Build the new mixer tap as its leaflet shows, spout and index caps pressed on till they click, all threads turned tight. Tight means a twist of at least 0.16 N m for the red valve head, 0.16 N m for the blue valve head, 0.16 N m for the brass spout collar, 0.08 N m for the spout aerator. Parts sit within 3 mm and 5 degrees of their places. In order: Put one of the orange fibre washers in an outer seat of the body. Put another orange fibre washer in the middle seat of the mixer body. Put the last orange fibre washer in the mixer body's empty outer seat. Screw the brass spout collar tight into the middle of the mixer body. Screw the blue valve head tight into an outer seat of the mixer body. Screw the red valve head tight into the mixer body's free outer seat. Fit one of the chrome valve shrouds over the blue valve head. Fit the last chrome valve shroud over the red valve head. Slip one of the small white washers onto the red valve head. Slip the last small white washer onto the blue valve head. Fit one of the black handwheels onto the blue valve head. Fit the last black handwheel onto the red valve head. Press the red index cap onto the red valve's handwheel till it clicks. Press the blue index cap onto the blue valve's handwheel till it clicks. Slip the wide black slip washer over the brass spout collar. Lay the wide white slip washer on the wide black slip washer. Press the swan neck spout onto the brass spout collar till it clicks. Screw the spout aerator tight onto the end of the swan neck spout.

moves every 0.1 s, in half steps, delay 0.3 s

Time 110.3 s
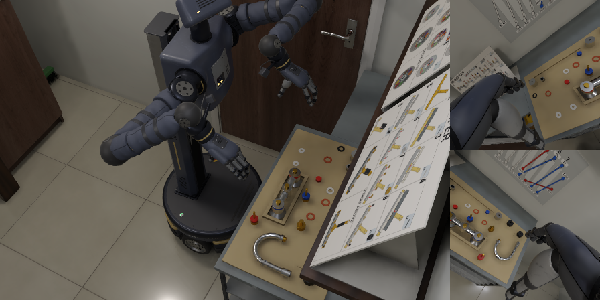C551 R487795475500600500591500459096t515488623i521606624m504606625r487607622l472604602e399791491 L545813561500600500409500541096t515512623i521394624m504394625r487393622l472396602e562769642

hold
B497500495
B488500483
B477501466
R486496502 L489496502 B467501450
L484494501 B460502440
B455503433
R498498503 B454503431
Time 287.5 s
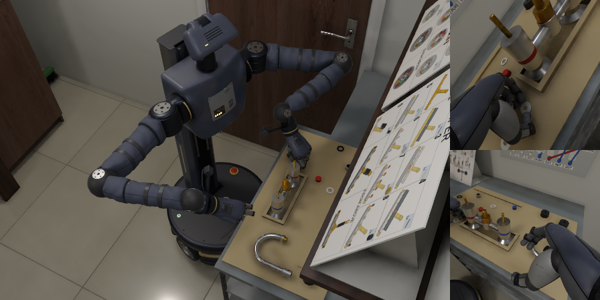C551 R492851474516587547595500469052t515513624i524581625m506580625r490540566l479540559e385816479 L547886543500600500444500583010t517472607i518438608m506456574r490459566l479461559e593825618

L500490500m500500497r500500497
L501490499m500500497l501499498
Lm500500497r500500497l500500498
hold
Lm500500497r499500497l500500498
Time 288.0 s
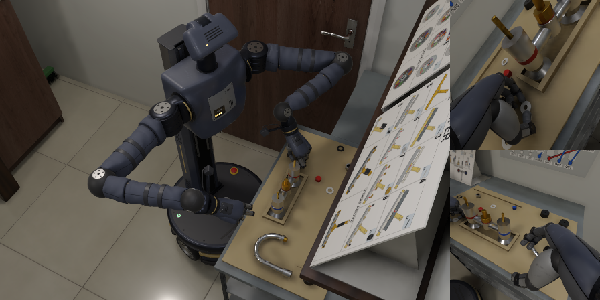C551 R492851474516587547595500469052t515513624i524581625m506580625r490540566l479540559e385816479 L547884543500600500444500583009t518471607i518437608m506456569r491460561l480461555e593825618

L500496500
L500474500m500500497r500499498l500499498
L500448497e501462496
Re500504500 L498424487e499446489
L494406476m500499499r499499499l500499499e497440482
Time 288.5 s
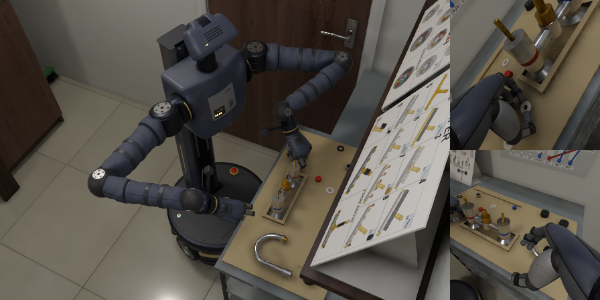C551 R492851474516587547595500469052t515513624i524581625m506580625r490540566l479540559e385816479 L547882543500600500444500583009t518471607i518437608m506456565r490460558l479460552e593823618

L492402461
L491408447
L489420434t499496498r500498499l500499500
L487438430
L489470443
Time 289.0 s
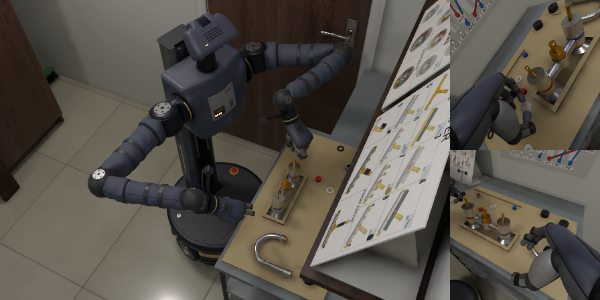C551 R492851474516587547595500469052t515513624i524581625m506580625r490540566l479540559e385817479 L546858535501600500444500583010t518471607i518437608m506455563r490458556l478459551e592809611

L493498459
L497506479
hold
hold
hold
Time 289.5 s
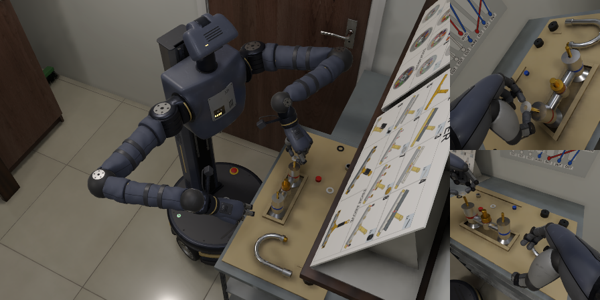C551 R492851474516587547595500469052t515513624i524581625m506580625r490540566l479540559e385817479 L543851521500600500444500583010t517471607i518437608m506455563r490457556l478458551e588805599

hold
L500504503e500496503
L500508503e500496503
L500508503
L500508500
L500514500
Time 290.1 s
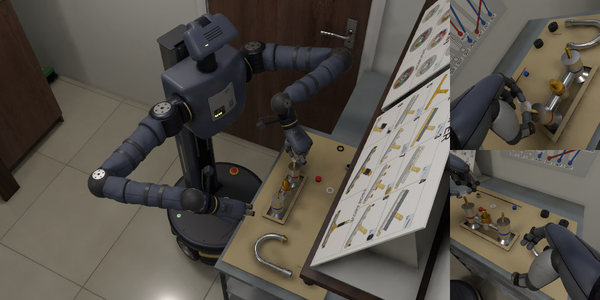C551 R492851474516587547595500469052t515513624i524581625m506580625r490540566l479540559e385817479 L543851522500600500444500583010t517471607i518437608m506455563r490457556l478458551e588804599

L500518500
L500526500
L500534500
L499532501
L499522501
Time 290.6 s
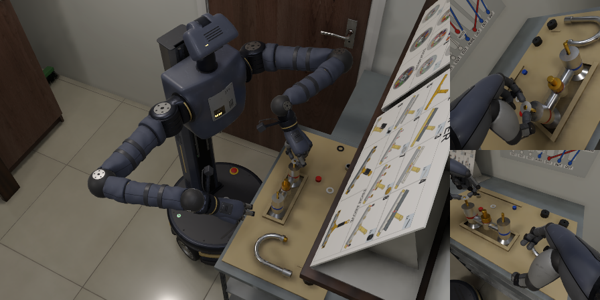C551 R492851474516587547595500469052t515513624i524581625m506580625r490540566l479540559e385817479 L543855522500600500444500583010t517471607i518437608m506455563r490457556l478458551e588807599

L500510500
hold
Lt499498498i501505497
hold
R496500496 Li501504498
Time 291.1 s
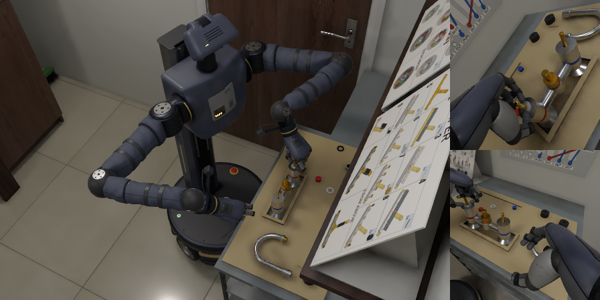C551 R492851474516587547595500469052t515513624i524581625m506580625r490540566l479540559e385817479 L543861522500600500444500583010t517471607i518437608m506455563r490457556l478458551e588810598

R478500480500504500500 Lt500499500i500502500
R458500463500508500500 L500500500500498500500t501501500i500499500
R449500455500508500500 Lt500503500i499497500
R453498456500506500500 Lt500504500i499495500
R473498473500504500500 L500498500500498500500t499505500i499495500
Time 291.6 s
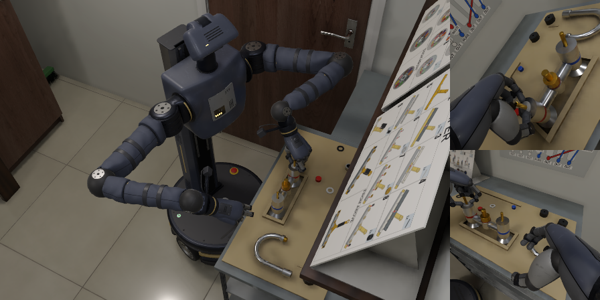C551 R489851471517587547594500467052t515513624i524581625m506580625r490540566l479540559e381817481 L543861522500600500444500583009t517471607i518438608m506455563r490457556l478458551e588810598

R491500492 L499494501t500503500i500496500m500500502r500502502l500501502
L500474506500502500500t500503500i500495500m500503505r500501504l500501503
R500500500 L504456517500508500500m500502508r500502507l501502506
L516472551500528500500m500501508l500501504
L527504588500550500500m500499506r500500504l500500503e533514641
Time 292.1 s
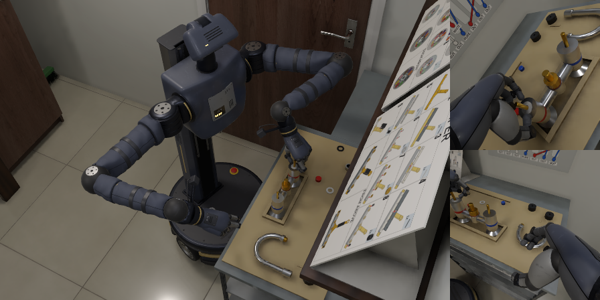C551 R481851463519587546593500463052t515513624i524581625m506580625r490540566l479540559e378818484 L543859522500600500443500582018t517476607i517430608m506456565r490458558l478459552e588809599

L534536607501558501500r500500502l500500502
L534556607501558501500m500499502r500500502
L527568596500554500500
L524570582500548500500r500500502l501500501
L519566563500536500500r500501501
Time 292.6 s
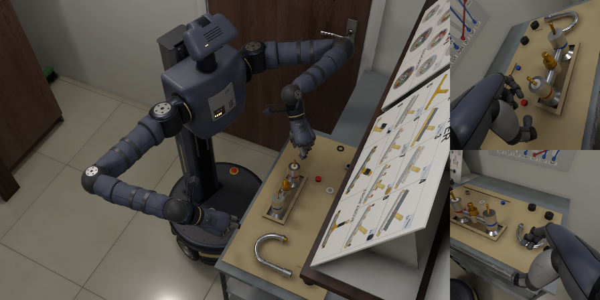C551 R481851464518587546593500463052t515513624i524581625m506580625r490540566l479540559e378818484 L550862544500600500481500598020t517478607i517428608m506457574r490459564l478460558e593814634

L514554544500524500500r500501501
L507532522500512500500l500501501
hold
hold
L500500500
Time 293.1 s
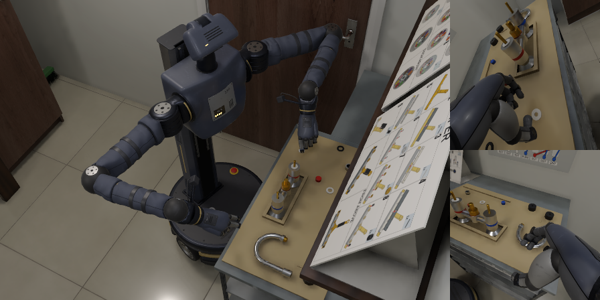C551 R481851464518587546593500463052t515513624i524581625m506580625r490540566l479540559e378818484 L554877559500600500510500600021t517478607i517428608m506456574r490460566l479460559e587821658

L501502501
L501520499501502501500
L501538496
L500540497
L500534500
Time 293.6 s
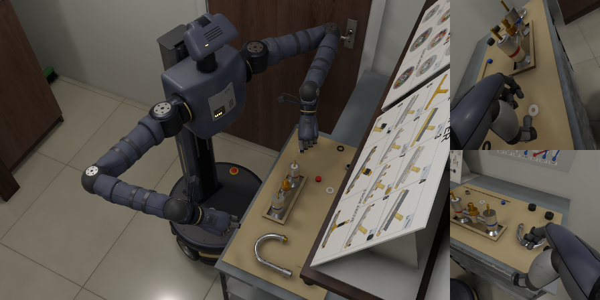C551 R481851464518587546593500463052t515513624i524581625m506580625r490540566l479540559e378818484 L554878559500600500510500599021t517478607i517428608m506456574r490460566l478461559e588822657

L500520503
hold
hold
Lt501496500i500504501
Lt501495500
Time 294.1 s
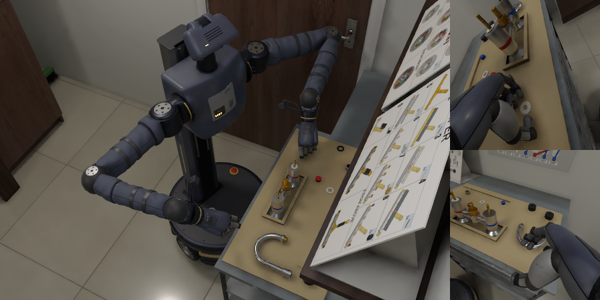C551 R481851463518587546593500463052t515513624i524581625m506580625r490540566l479540559e378818484 L554886559499600500511500599020t517477607i517428607m506456574r490460566l478461559e588824656

Li500505501
Li500505500
Li501505500
Lt500499500i501505500
Lt500498500i501505500
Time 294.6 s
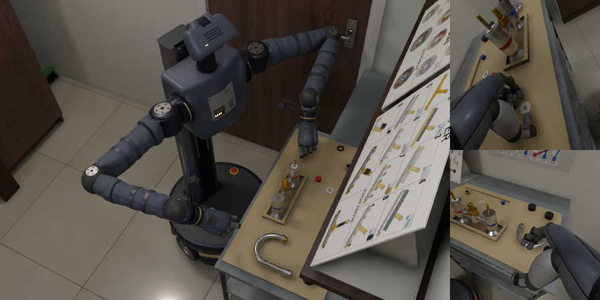C551 R481851463518587546593500463052t515513624i524581625m506580625r490540566l479540559e378818484 L554886559499600500511500599014t518473607i517431608m506456574r490460566l478461559e588824656

Lt500497500i500505500
Lt500497500i500505501
Lt500497500i500505501
Lt500500499i500501499
Lt500497498i501503498m500500498r500500499l501500499
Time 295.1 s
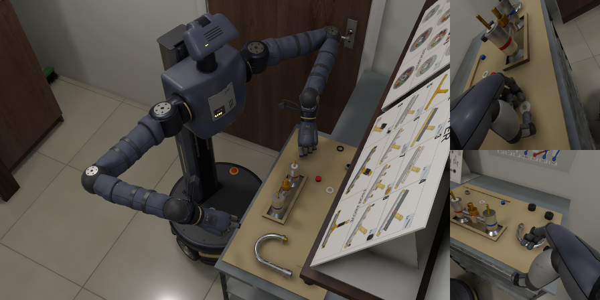C551 R481851463518587546593500463052t515513624i524581625m506580625r490540566l479540559e378818484 L554886559499600500511500599009t518471607i518438608m506456574r490460566l478461559e588824656

L501502501m500500497r500500497l501500497
L500494500t500496499i500504499
L500490500t500496498m500500497r500500497
L500490500t500497498i501505498m500500497r500500497l500499498
hold
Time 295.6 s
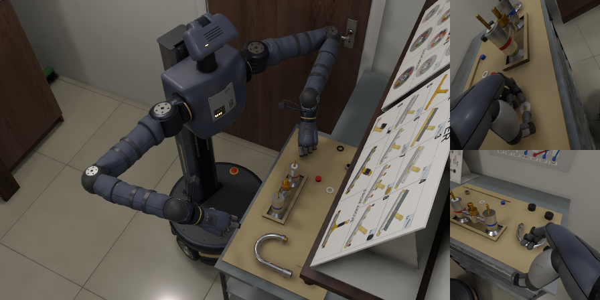C551 R481851464518587546593500463052t515513624i524581625m506580625r490540566l479540559e378818484 L554885559499600500511500599008t518470607i518438608m506456572r490460564l479461557e588824656

hold
Lm500500498r500499499l500499499
L500496500
L500472497e501484496
L497444492
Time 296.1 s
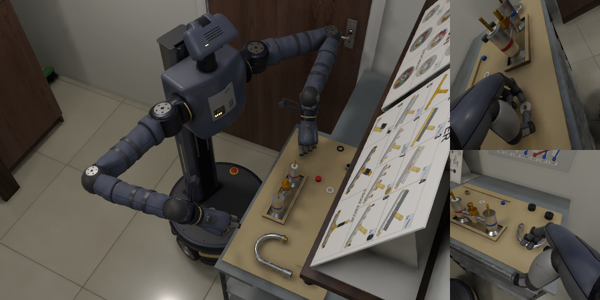C551 R481851463518587546593500463052t515513624i524581625m506580625r490540566l479540559e378818484 L554884559499600500511500599008t518470606i518438608m506456569r490460561l479460555e588824657

L492420479500498500500
L484406464
L477406445501496499500
L472416430501494499500e521452401
L466428417500494500500
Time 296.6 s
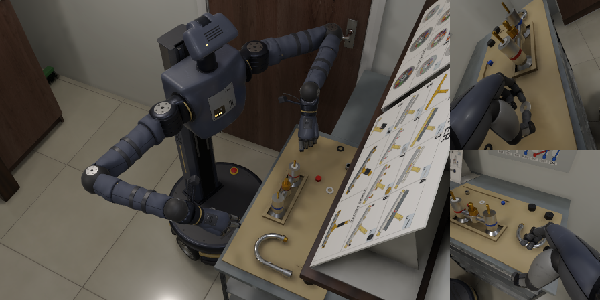C551 R481851464518587546593500463052t515513624i524581625m506580625r490540566l479540559e378818484 L553871556500600500510500599008t518470606i518438608m506456567r490459560l478459554e590818651

L463438409500494500500
L460448403500494500500
L458458399499492501500
L457470398499492501500e474468381
L457478395499492499500e468468389
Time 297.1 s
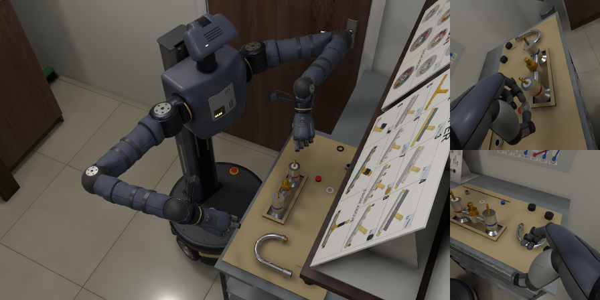C551 R481851463518587546593500463052t515513624i524581625m506580625r490540566l479540559e378818484 L543849532500600501505499600008t518470606i518438608m506456567r490459560l478459554e593806621

L457486395499492499500e458480388
L457496395499492499500e454490395
L458512399497494500500e452498407
L465524410497494500500
L475536438
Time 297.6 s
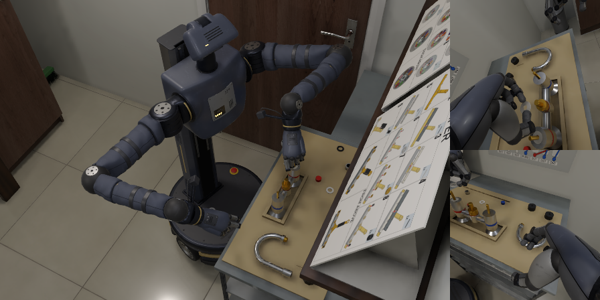C551 R481851463518587546593500463052t515513624i524581625m506580625r490540566l479540559e378818484 L533843506500600501498499600008t518470606i518438608m506456567r490459560l478459554e583800590

L488540465499498499500
L498528487t500498499i501506496r500499499
hold
hold
hold
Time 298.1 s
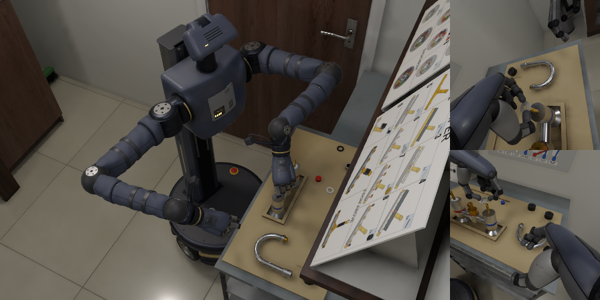C551 R481851463518587546593500463052t515513624i524581625m506580625r490540566l479540559e378818484 L525851488500600501494499600008t518470606i518438608m506456567r490459560l478459554e575803576

L501502501
L503504503
L501506501
L501506501
L500512500
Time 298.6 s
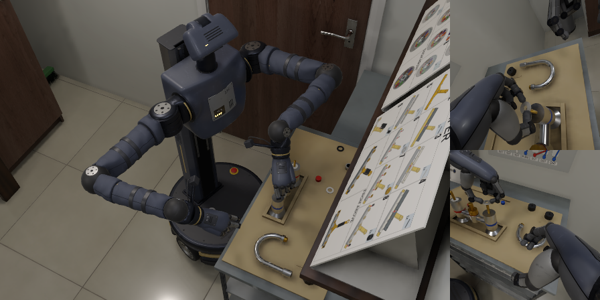C551 R481851463518587546593500463052t515513624i524581625m506580625r490540566l479540559e378818484 L526852488500600500494500600008t518470607i518438608m506456567r490458560l478459554e575803576

L500518500
L499526501
L499532501
L500530500
L500522500
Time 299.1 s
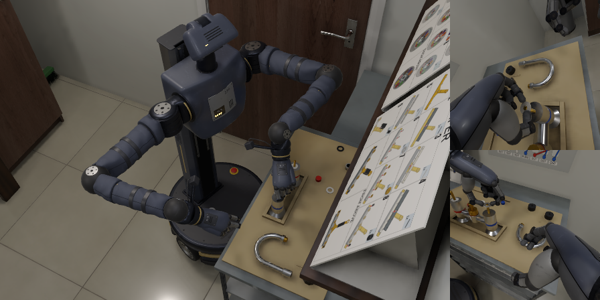C551 R481851463518587546593500463052t515513624i524581625m506580625r490540566l479540559e378818484 L526855489500600500494500600008t518470607i518438608m506456567r490458560l478459554e576806576

L500512500
hold
hold
hold
L499502501500498500500t499498499i500504498
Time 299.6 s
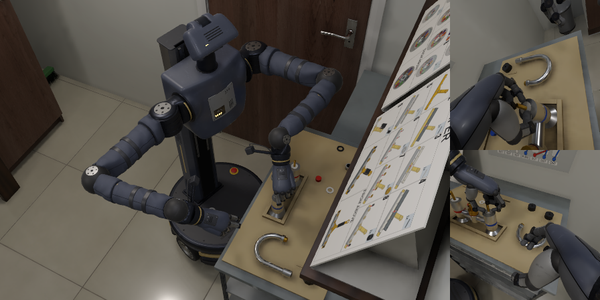C551 R481851464518587546593500463052t515513624i524581625m506580625r490540566l479540559e378818484 L526861489500600500494500600008t518470607i518438607m506456566r490458560l478459554e576808576

L499500501t500499500i500501500
L499500501500498500500t500501500i500499500m500500501
R503500500t500498500i500502500m500502500 L497498500500498500500t500502500i500498500m500500499
R522506496496502502500 L497498500500498500500t500504501i500496500m500500499
R547512489493504505500 L500496500t500505500i500495500m500500499
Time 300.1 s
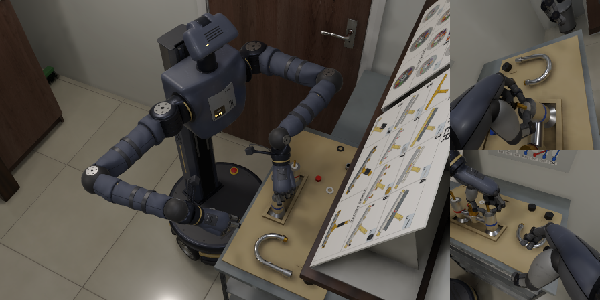C551 R481851463518587546593500463052t515513624i524581625m506580625r490540566l479540559e378818484 L526861489500600500493500600008t518470607i518438608m506456566r490458560l478459554e576809576

R576518484489506506500e560482459 L504476504t499505500i499494500m500500502r500500502l500500502e500482506
R595524480485508508500 L511456512499498501500t499503499m500499505r500501504e508472518
R606524476482510508500 L532452539499496507500i499497500m500501508r500501505e530480548
R612526476481510510500 L554460566498494514500m500500506r500502503l500500502e552494583
R616526477481510510500 L570474583495494517500m500501503r500500502e559508605
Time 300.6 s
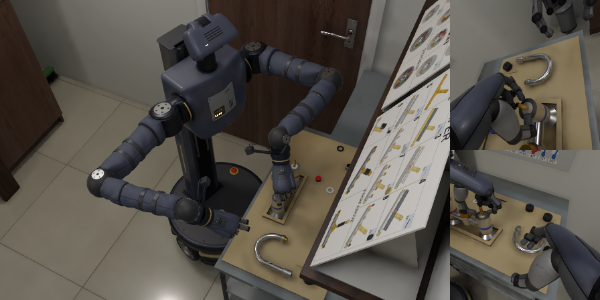C551 R493855460516590540592501460056t515512624i524582625m506582625r490540566l479540559e390815476 L526857489499600500492500600017t518476607i518432608m506456567r490458561l478459555e576805577

R616526477481510510500 L575484590497494519500m500500501r500500502e557520620
R613528475481510510500 L575492593498494520500l501502502e546522626
R612528473481512510500 L572496593497494519500
R615528473479512508500 L572500593497494519500l500501501
R615528476479510508500 L575502593497492519500
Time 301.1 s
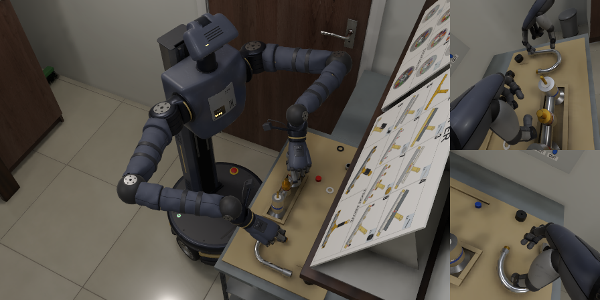C551 R524862453510597524588502452056t515512624i524582625m506582625r490540566l479540559e421809467 L542849509486599497486501599019t517477607i517430608m506456574r490460566l478459558e590808606

R609528476482510508500 L577504592498492520500
R601526477483510507500 L574504592498494520500
R584522481486508507500 L574506592497494519500e475518622
R564516485488506505500 L572506590497494519500e468512615
R535508491 L568508586498494517500
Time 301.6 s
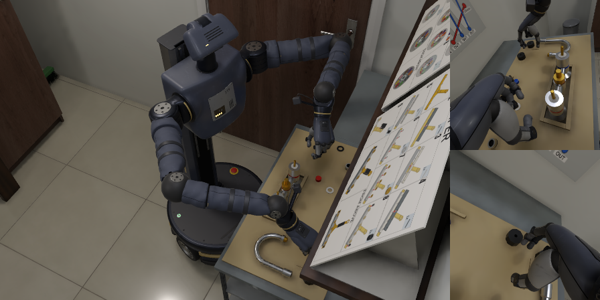C551 R553870446503600507583501444056t515512624i524582625m506582625r490540566l479540559e456811470 L561850534469595492479501598019t517477607i517430608m506456574r490460566l478461559e592816642

L560508577497494516500
L548506561499496513500
L535504545499498510500
L520504523
hold
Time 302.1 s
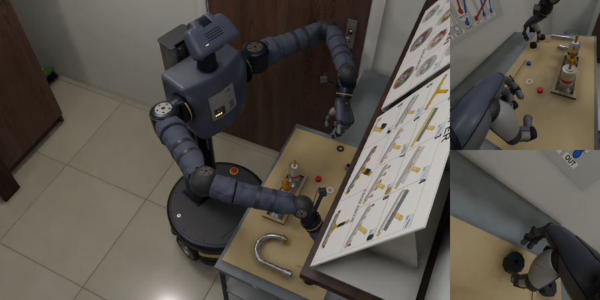C551 R565873443500600500581500441056t515511624i524582625m506582625r490540566l479540559e467813474 L580851558454588486473501596019t517477607i517430608m506456574r490460566l478461559e583819666

R500500500
hold
hold
hold
R500514503
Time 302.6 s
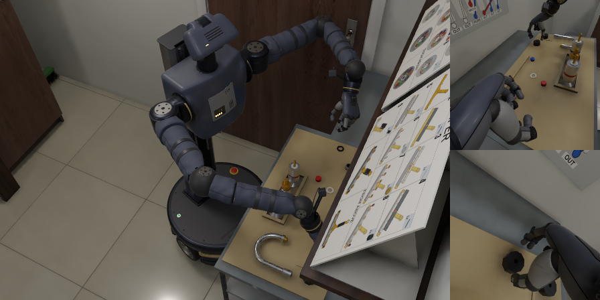C551 R565873443500600500581500441056t515511624i524582625m506582625r490540566l479540559e466813474 L582852561452586486473500596019t517477607i517430608m506456574r490460566l478461559e582819669

R499530507
R500534506e504510501
R500526500e506502502
R500514500e504504501
hold
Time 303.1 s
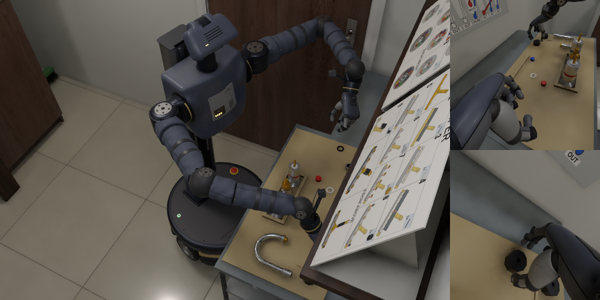C551 R564877444500600500581500441056t515511624i524582625m506582625r490540566l479540559e467815474 L582852561452586486473500596019t517477607i517430608m506456574r490460566l478461559e582819669

hold
Rt500505500i500496500m500496500 L500500500500498500500
Ri500495500m500495500
Rt500505500i500495500 L499500501
Rt500504500i500495500m500496500
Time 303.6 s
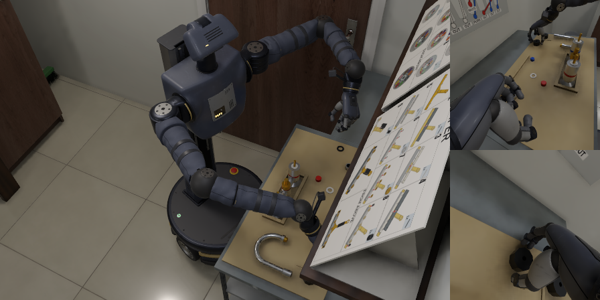C551 R565880444500600500581500441055t515512624i524582625m506582625r490540566l479540559e467815475 L582852561452586486472500596019t517477607i517430608m506456574r490460566l478461559e582820669

Rt500504500i500495500m500496500
Rt500504500i500495500m500496500
Rt500504500i500495500m500496500
Rt500501500i500495500m500496500
Rt500499500i499500500m500499500
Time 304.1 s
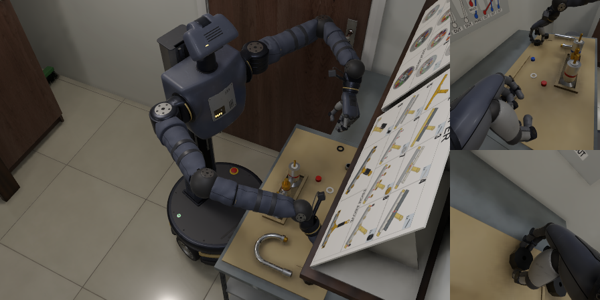C551 R565880444500600500581500441040t515519625i524573625m506574625r490540566l479540559e467815475 L582852561452586486472500596019t517477607i517430608m506456574r490460566l478461559e582820669

Rt500507499i499497500m500498500r500500499
Rt501516497i499495499m500496499r500500497l500500498
Rt502521495i499491498m500493498
Rr500500497l501500497
Rt502519496i499489498m499490497r500500497
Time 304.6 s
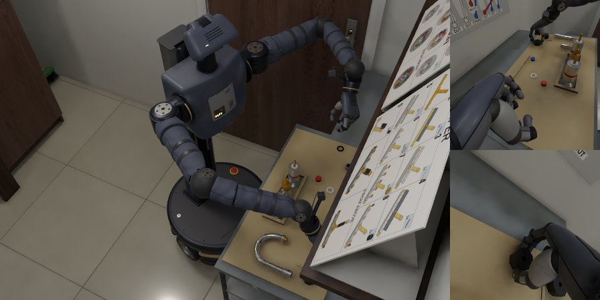C551 R565880444500600500581500441037t515521624i524572626m506573625r490540564l479540558e467815475 L582852561452586486472500596019t517477607i517430608m506456574r490460566l478461559e582820669

Rt501518496l501501498
Rr500500497l500500498
Rl500500498
R499496501r500500497l500500498
R493478507
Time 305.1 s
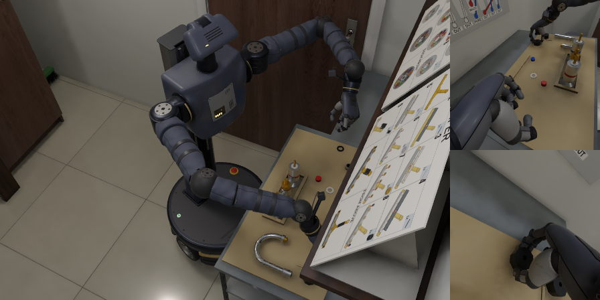C551 R565880444500600500581500441036t515521624i524571626m506572625r490540561l479540555e467815475 L582852561452586486472500596019t517477607i517430608m506456574r490460566l478461559e582820669

R485454516t502519496r500501498l500501498
R468436536
R450430557
R439432569r499501499l500501499e433440486
R438436573e437442493
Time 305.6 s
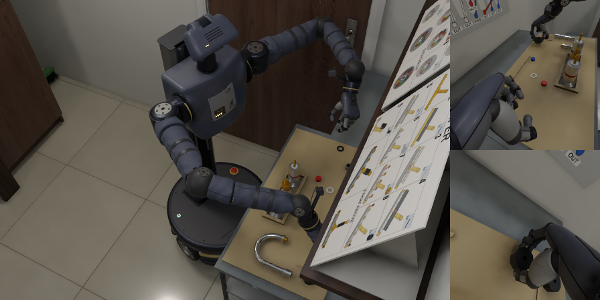C551 R561872448500600500581499441036t515521624i524571626m506572625r491541558l479541552e462809473 L582852561452586486472500596019t517477607i517430608m506456574r490460566l478461559e582820669

R437440575
R434444578m500491497r500501499l500500499
R431446578
R431448578e448462505
R434456578e455464508
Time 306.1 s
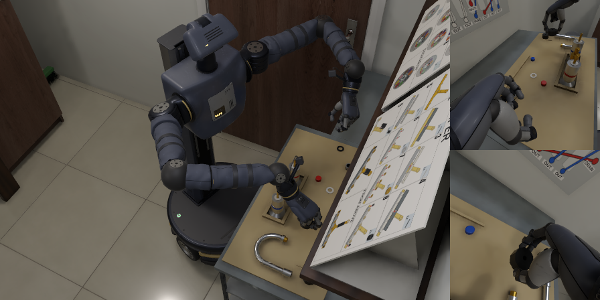C551 R543853470501600499581499441036t515521624i524571626m506572625r490542556l478542551e444796470 L582852561452586486472500596019t517477607i517430608m506456574r490460566l478461559e582820669

R439468572e464474508
R453488557e475488504
R467504537e485494502
R484510518
R496504504
